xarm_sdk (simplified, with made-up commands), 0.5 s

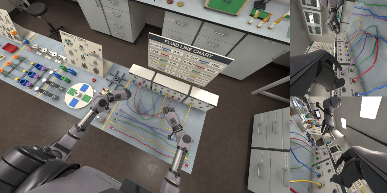R 455 -38 165, 75 29 -59, 19 77 61, 10, tips 15 29 124, 22 64 126, 5 43 74, -11 40 66, -27 38 59. L 452 279 167, 74 4 -67, -24 94 -22, 11, tips 14 -28 124, 22 -65 125, 5 -44 74, -11 -40 66, -27 -37 59. Base. Camera 211 23 926, 33 15 -93, 42 -91 0
right.set_servo_cartesian([455.2, -38.5, 165.0, 134.1, 31.6, 137.9])
right.set_gripper_position(90)
right.move_thumb(14.9, 28.7, 124.1)
right.move_index(22.0, 64.4, 125.6)
right.move_middle(5.0, 43.4, 73.9)
right.move_ring(-11.3, 40.3, 66.3)
right.move_little(-27.1, 37.9, 59.0)
left.set_servo_cartesian([452.4, 279.2, 166.6, -161.6, 45.3, -152.3])
left.set_gripper_position(99)
left.move_thumb(14.4, -28.0, 124.0)
left.move_index(22.0, -64.6, 125.3)
left.move_middle(5.0, -43.8, 74.0)
left.move_ring(-11.3, -39.7, 66.2)
left.move_little(-27.0, -37.4, 59.4)
base.move(0.0, 0.0, 0.0)

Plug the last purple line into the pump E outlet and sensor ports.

right.set_servo_cartesian([432.6, -96.4, 147.2, 139.0, 36.2, 136.1])
right.set_gripper_position(82)
right.move_thumb(14.9, 29.7, 124.1)
right.move_index(22.0, 63.3, 125.6)
right.move_middle(5.0, 43.5, 74.0)
right.move_little(-27.2, 37.9, 59.1)
left.set_servo_cartesian([420.5, 285.7, 144.4, -160.1, 46.3, -146.6])
left.set_gripper_position(40)
left.move_thumb(15.4, -35.1, 123.0)
left.move_index(21.0, -58.6, 124.3)
left.move_middle(5.0, -43.8, 73.0)
left.move_ring(-11.3, -40.7, 64.2)
left.move_little(-27.0, -37.5, 58.4)
